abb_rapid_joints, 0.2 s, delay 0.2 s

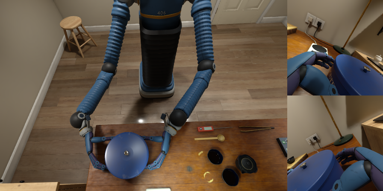R joints 50 18 1 68 69 -55 25, 1008 -308 54, 26 92 -30, 96 -26 3, 116, tips 15 -28 138, 23 111 142, 6 109 142, -11 112 137. L joints 61 8 -45 66 42 -26 74, 1011 -156 53, 22 -92 -31, -97 -22 -3, 116, tips 15 29 138, 23 -112 142, 6 -109 142, -11 -112 137. Torso joints 238. Camera 1132 -130 767, -52 -2 -85, 2 100 -4
T_ROB_R: MoveAbsJ [49.7,17.6,1.2,68.3,69.4,-54.9,24.8], vmax, fine, tool0;
T_ROB_R: g_MoveTo 116.2;
T_ROB_R: Set_thumb [14.8,-28.0,138.2];
T_ROB_R: Set_index [22.7,110.9,142.1];
T_ROB_R: Set_middle [6.2,108.5,142.4];
T_ROB_R: Set_ring [-10.5,111.5,137.5];
T_ROB_L: MoveAbsJ [61.2,7.6,-44.8,66.4,42.0,-26.2,74.5], vmax, fine, tool0;
T_ROB_L: g_MoveTo 116.2;
T_ROB_L: Set_thumb [14.6,29.1,137.7];
T_ROB_L: Set_index [22.9,-112.0,141.7];
T_ROB_L: Set_middle [6.2,-109.2,142.1];
T_ROB_L: Set_ring [-10.5,-111.5,137.5];
Set_torso [237.9];

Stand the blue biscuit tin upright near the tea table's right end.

T_ROB_R: MoveAbsJ [49.7,17.1,1.1,67.3,70.3,-54.9,23.3], vmax, fine, tool0;
T_ROB_R: g_MoveTo 107.8;
T_ROB_R: Set_thumb [18.0,-16.0,142.2];
T_ROB_R: Set_index [23.4,89.8,145.1];
T_ROB_R: Set_middle [6.5,109.7,142.4];
T_ROB_L: MoveAbsJ [61.1,7.0,-45.2,65.4,42.8,-25.0,73.6], vmax, fine, tool0;
T_ROB_L: g_MoveTo 110.0;
T_ROB_L: Set_thumb [19.6,9.1,144.7];
T_ROB_L: Set_index [23.9,-88.0,145.7];
T_ROB_L: Set_middle [6.2,-110.2,141.9];
T_ROB_L: Set_ring [-10.6,-111.5,137.5];
